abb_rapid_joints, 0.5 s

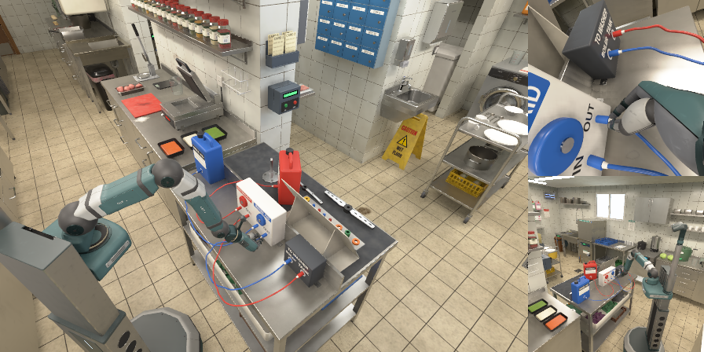R joints 55 61 101 -27 103, 447 -503 66, 86 -20 -48, -47 -68 -56, 0, tips 11 40 124, 16 56 127, 7 45 63. Torso joints 812. Base. Camera -339 -802 1138, 72 26 -64, 34 -94 1
MoveAbsJ [55.0,61.5,101.0,-26.6,103.1], vmax, fine, tool0;
g_MoveTo 0.0;
Set_thumb [11.1,40.1,124.0];
Set_index [15.8,56.4,126.7];
Set_middle [6.6,45.1,62.7];
Set_torso [812.1];
Set_base [0.0,0.0,0.0];

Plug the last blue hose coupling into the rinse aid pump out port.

MoveAbsJ [55.4,61.1,103.4,-30.1,102.1], vmax, fine, tool0;
Set_thumb [18.3,65.7,112.9];
Set_index [22.0,25.7,112.3];
Set_middle [6.6,44.3,63.2];
Set_base [0.6,0.0,0.1];
